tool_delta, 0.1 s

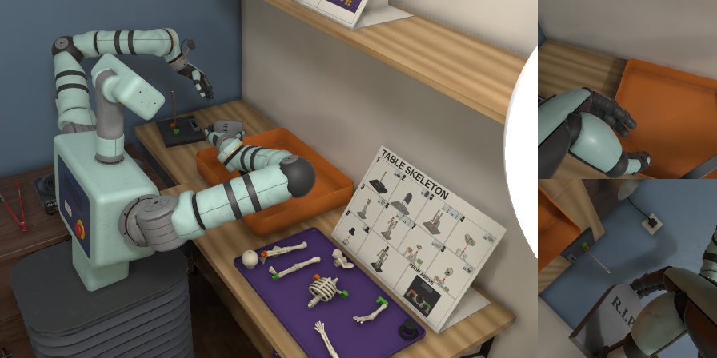R -108 821 1426, 34 9 94, -94 9 33, 81, tips 14 -9 103, 18 90 104, 3 89 105. L -177 760 1533, 44 68 -59, -35 -48 -80, 29, tips 13 -19 104, 18 -60 105, 4 -60 105. Base. Camera 1059, 1 57 82, 100 -2 0

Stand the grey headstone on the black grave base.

R492526523506514518491t498516502i499482504m501488501 L500500500500500500501t500500500i500499500m500500500 B500500500
